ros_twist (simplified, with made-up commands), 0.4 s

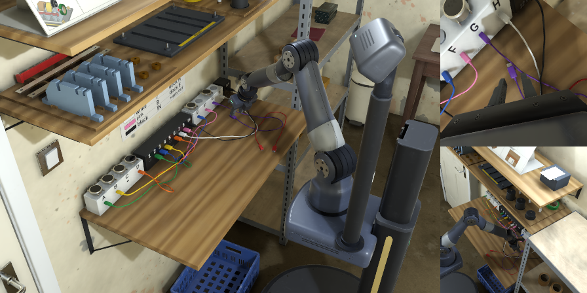R 570 -283 964, 41 -23 -88, -49 -87 0, 33. Base. Camera -216 1256 2085, 39 -69 -60, -88 -48 -1

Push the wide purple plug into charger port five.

twist: {linear: {x: -0.019, y: 0.013, z: -0.015}, angular: {x: 0.03, y: -0.01, z: 0.36}}
gripper: {position: 0.025}
cmd_vel: {linear: {x: 0.000, y: 0.000}, angular: {z: 0.000}}
